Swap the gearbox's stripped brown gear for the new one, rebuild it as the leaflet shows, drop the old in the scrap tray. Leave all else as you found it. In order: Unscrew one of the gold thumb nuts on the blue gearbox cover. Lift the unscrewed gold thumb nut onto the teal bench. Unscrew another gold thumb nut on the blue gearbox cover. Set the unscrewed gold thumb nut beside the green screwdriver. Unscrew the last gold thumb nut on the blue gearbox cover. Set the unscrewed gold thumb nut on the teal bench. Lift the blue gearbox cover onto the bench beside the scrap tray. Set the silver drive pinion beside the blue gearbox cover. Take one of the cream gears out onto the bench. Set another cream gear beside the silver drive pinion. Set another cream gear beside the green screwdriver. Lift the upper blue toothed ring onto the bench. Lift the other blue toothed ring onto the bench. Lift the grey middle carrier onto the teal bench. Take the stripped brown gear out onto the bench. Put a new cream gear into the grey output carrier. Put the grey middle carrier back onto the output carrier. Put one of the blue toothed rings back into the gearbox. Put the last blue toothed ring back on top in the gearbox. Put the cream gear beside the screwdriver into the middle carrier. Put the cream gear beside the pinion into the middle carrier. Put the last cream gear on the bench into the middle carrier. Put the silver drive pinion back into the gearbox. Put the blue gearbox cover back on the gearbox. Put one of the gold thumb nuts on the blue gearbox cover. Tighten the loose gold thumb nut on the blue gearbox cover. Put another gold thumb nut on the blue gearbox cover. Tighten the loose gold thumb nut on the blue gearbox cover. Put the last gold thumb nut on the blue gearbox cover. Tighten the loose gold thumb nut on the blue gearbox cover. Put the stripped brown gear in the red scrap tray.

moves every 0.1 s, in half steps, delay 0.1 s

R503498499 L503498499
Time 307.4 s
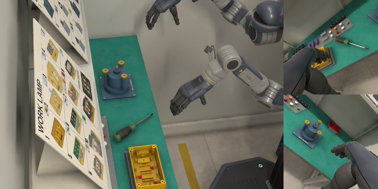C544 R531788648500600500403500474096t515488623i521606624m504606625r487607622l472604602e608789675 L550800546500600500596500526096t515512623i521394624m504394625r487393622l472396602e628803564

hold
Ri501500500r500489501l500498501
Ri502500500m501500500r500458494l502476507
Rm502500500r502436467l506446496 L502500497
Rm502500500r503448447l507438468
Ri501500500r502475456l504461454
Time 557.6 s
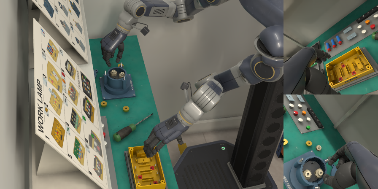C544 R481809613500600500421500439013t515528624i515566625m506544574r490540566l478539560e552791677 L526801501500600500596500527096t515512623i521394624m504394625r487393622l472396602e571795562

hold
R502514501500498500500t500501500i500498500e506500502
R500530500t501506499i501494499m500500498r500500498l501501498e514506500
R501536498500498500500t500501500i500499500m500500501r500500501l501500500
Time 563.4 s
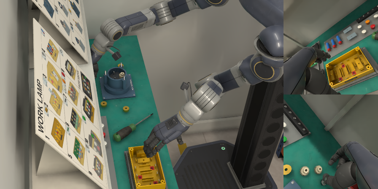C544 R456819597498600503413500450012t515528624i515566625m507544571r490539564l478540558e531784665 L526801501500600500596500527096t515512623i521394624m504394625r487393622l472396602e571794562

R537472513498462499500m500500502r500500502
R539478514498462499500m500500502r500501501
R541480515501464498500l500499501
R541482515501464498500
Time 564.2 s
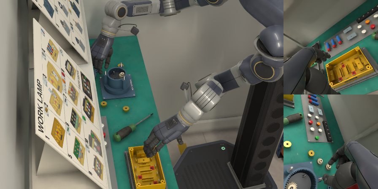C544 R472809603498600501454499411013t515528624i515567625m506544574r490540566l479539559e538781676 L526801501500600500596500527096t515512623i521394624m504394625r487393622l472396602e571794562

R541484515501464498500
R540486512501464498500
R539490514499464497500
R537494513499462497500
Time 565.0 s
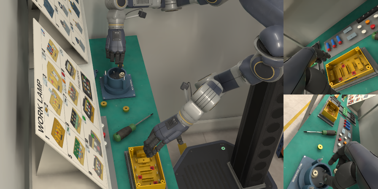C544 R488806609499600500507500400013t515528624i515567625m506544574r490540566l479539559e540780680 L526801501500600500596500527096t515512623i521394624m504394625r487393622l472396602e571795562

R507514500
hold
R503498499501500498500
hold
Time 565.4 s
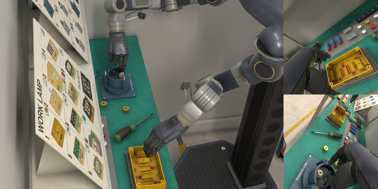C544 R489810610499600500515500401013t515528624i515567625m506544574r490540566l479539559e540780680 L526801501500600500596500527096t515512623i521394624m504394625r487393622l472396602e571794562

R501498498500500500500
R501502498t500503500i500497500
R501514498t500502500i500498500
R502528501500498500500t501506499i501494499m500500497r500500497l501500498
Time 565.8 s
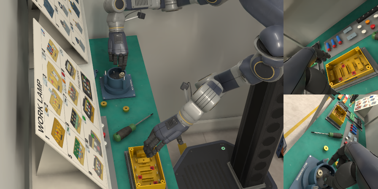C544 R489810610500600500515500401012t515528624i515566625m506544574r490540566l479539559e540780680 L526801501500600500596500527096t515512623i521394624m504394625r487393622l472396602e571794562

R502534501t500499500i500499500m500500501r499500500l501500500
R503534499500498500500t500503499i500496499m500500499r500500499l500500499
R503532499t499499501i499501501m500500502r500500502l500500501
R503528499t500502500i500498500m500501500r500500501
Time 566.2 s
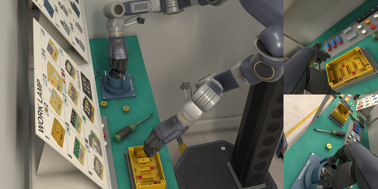C544 R489817610500600500517500401008t515531624i516563625m506543574r490540565l479539559e542782679 L526801501500600500596500527096t515512623i521394624m504394625r487393622l472396602e571794562

R503516499t500505499i500495499m500500497r500501498l500501498
R503504499t500499500i500501500m500500501r500500501l500500501
Rt500497501i499504501m500500501r500500501l500500501
hold
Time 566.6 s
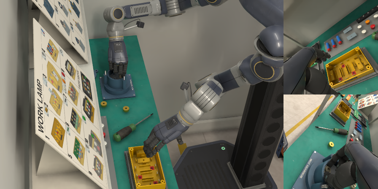C544 R489821610500600500517500401004t515533623i516560624m506544573r490540565l479539559e543784678 L526801501500600500596500527096t515512623i521394624m504394625r487393622l472396602e571794562

Rt500501501i500500501
Rt501502500i500499500
Rt501507498i501493498m500500497r500500497l501500498
Rt501507498i501493498
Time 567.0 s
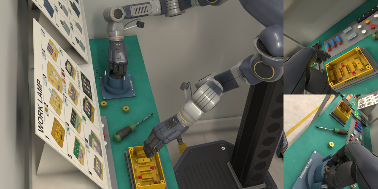C544 R489821610500600500517500401005t515532624i515561625m506544574r490540566l478539560e543784678 L526801501500600500596500527096t515512623i521394624m504394625r487393622l472396602e571794562

R501496498t500504499i500496499m500500497r500500497l501500497
R501484498m500500497r500500497l500500497
R503468499m500500497e487484508
R503456499r500501498l500501498e485478512
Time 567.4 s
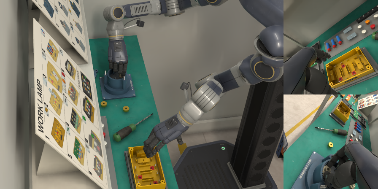C544 R489818610500600500517500401003t515534624i516559625m506544570r490540562l479539556e542784678 L526801501500600500596500527096t515512623i521394624m504394625r487393622l472396602e571794562

R503448499
R502434497500502500500
R504428493500508500500
R512442472500518500500
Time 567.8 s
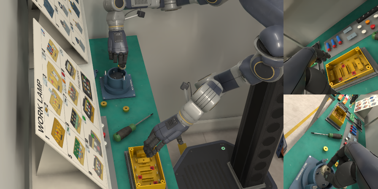C544 R489806610500600500515500401003t515534624i516559625m506544569r490541561l479540555e539779680 L526801501500600500596500527096t515512623i521394624m504394625r487393622l472396602e571795562

R521468447500524500500
R525512433500526500500e501516484
R526552428500526500500e512532479
R526570428500526500500
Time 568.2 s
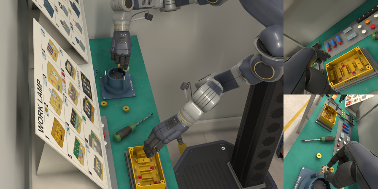C544 R493804598500600500498500400003t515534624i516559625m506544569r490541561l479540555e537779679 L526801501500600500596500527096t515512623i521394624m504394625r487393622l472396602e571794562

R528572430499526502500
R528570430499524502500t501504499
R528568430499524502500t501505499i501496499m500500499r500500499
R525564437502522501500i501495499m500500498r500501498l500500499
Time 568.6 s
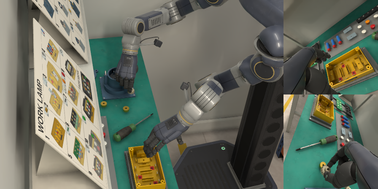C544 R498817585501600500481500402003t515534624i516559625m506544569r490541561l479540555e542789672 L526801501500600500596500527096t515512623i521394624m504394625r487393622l472396602e571795562

R521554447502518501500t501506498m500500497l500501498
R515540462499514502500i501494498r499501498
R511526476499510502500m500500498
R506512487t500505499
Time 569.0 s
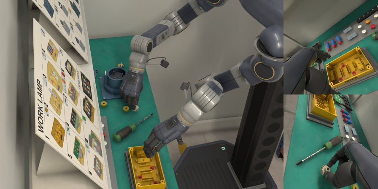C544 R502829573500600500467500406002t515535624i516559625m507544566r490542559l478541553e546796664 L526801500500600500596500527096t515512623i521394624m504394625r487393622l472396602e571795562

Rt500503499i500497499m500500501
Rr500500501l501499501
Rt500504499m500500502
Rr500499502
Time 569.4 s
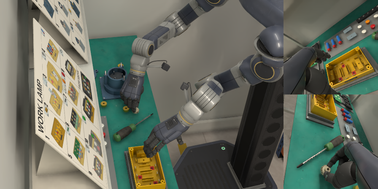C544 R503831572500600500465500406003t515534624i516559625m507544566r490542559l479541553e546797663 L526801500500600500596500527096t515512623i521394624m504394625r487393622l472396602e571795562

hold
R502504501498500499500e501498506
R502512504495500497500e510500507
R502518504494500498500e514504504
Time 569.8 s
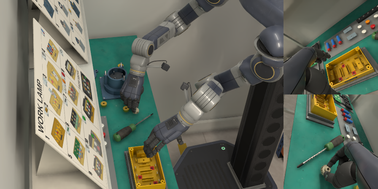C544 R503832572501600499465500406003t515534624i516559625m507544567r490541560l479540554e546797663 L526801500500600500596500527096t515512623i521394624m504394625r487393622l472396602e571794562

R502518501e509506501
R502512501500500500500e504504498
hold
hold
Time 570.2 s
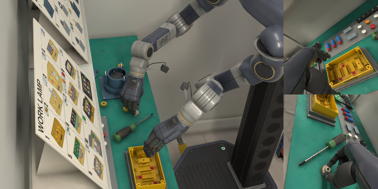C544 R503835572502600497465498406003t515534624i516559625m507544567r490541560l479540554e549798664 L526801501500600500596500527096t515512623i521394624m504394625r487393622l472396602e571795562

hold
Rt500502500i500498500
R501498498500502500500t499500500i500499500
Rt500498500i500501500
R503496499500498500500t500497500i500503500
R503490499t501496500i500504500
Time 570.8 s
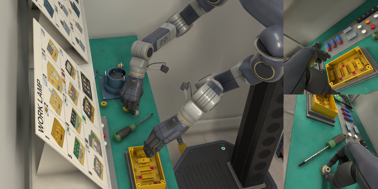C544 R503835572502600497464498407004t515533624i516560625m507544567r490541560l479540554e549798663 L526801501500600500596500527096t515512623i521394624m504394625r487393622l472396602e571794562

R502484501t500492500i499509500m500500502r500500502l500500501
R502484501t500484500i499516500m500499503r500499503l500499503
R501482503500502500500t500478500i500523500m500499505l500499504
R496472509500506500500t500473500i500526500r500499503l500499504
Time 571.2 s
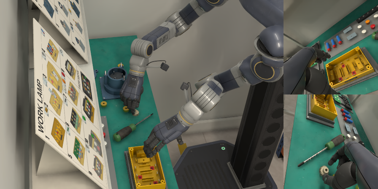C544 R503833572502600497465498406017t515525624i515569625m507544569r490541562l478540555e548797664 L526801500500600500596500527096t515512623i521394624m504394625r487393622l472396602e571794562

R492462519500510500500t500476500i500523500m500500504r500500502l500500502
R487458530502514501500t500485500r500500502l501500502
R483458537502516501500r500500502
R480460544502516501500
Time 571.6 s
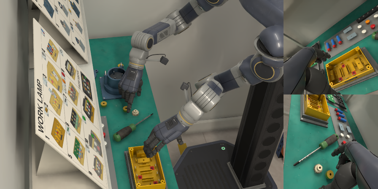C544 R501825576501600497459498409061t515495624i515599626m507543574r490540565l478539559e548796666 L526801500500600500596500527096t515512623i521394624m504394625r487393622l472396602e571794562

R478462548502518501500
R475462553500520500500e501486524
R473460559502522501500
R472458561503522499500
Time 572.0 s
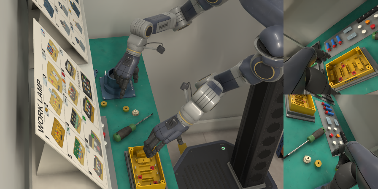C544 R495817587500600498447498415063t515494624i515600625m507543574r490540566l479539560e549794670 L526801501500600500596500527096t515512623i521394624m504394625r487393622l472396602e571795562

R472458561503522499500
R473464559503522499500
R473470554502522501500
R478484548502520501500
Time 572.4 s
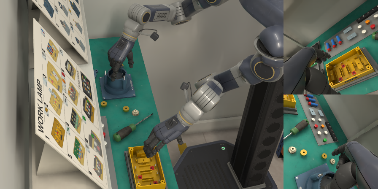C544 R489808600500600499433500426063t515494624i515600625m507543574r490540566l479539560e549791675 L526801501500600500596500527096t515512623i521394624m504394625r487393622l472396602e571795562

R482500541502518501500
R489512524500512500500
R496518509500506500500
Re503500502
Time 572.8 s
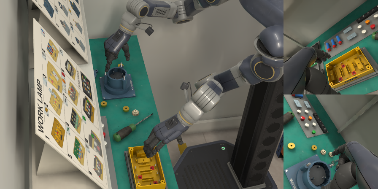C544 R484808609500600499424500435063t515494624i515600625m507543574r490540566l479539560e552791676 L526801501500600500596500527096t515512623i521394624m504394625r487393622l472396602e571795562

hold
R501500498502500501500
R503500499
hold
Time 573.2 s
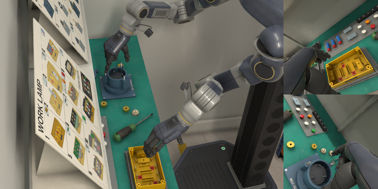C544 R484809609500600500423500436063t515494624i515600625m507543574r490540566l479539560e552792676 L526801501500600500596500527096t515512623i521394624m504394625r487393622l472396602e571795562

R503500499
R501514498
R503530499
R503538499
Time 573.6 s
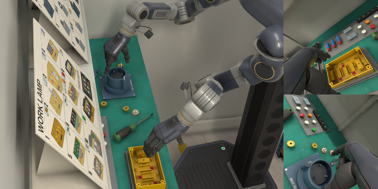C544 R484812609500600500423500436063t515494624i515600625m507543574r490540566l479539560e553792676 L526801501500600500596500527096t515512623i521394624m504394625r487393622l472396602e571795562

R504538498
R503536499
R503532499
R503520499
